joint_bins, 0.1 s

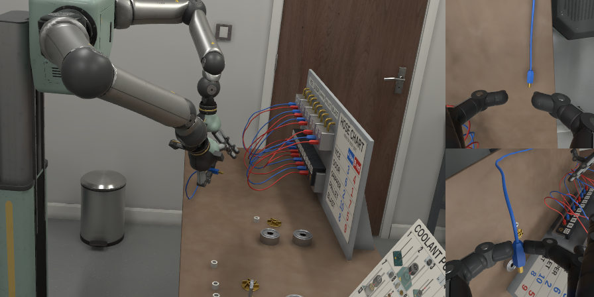R joints 95 73 -122 123 -24 5 65, 471 -179 208, 28 66 -70, 25 65 71, 8, tips 0 -15 127, 23 87 141, 0 10 130, -23 78 145. L joints 95 38 -121 113 -62 -10 150, 457 188 122, 5 0 -100, -98 22 -5, 26, tips 0 22 129, 23 -101 130, 0 -21 131, -23 -103 129. Torso joints 891. Base. Camera 428 -1663 818, 4 94 -34, 100 -1 9

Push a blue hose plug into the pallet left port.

130 129 129 129 126 128 129 0 128 128 128 128 128 128 128 128 128 128 128 128 130 126 127 128 128 130 130 52 128 128 128 128 128 128 128 128 128 128 128 128 125 128 128 128
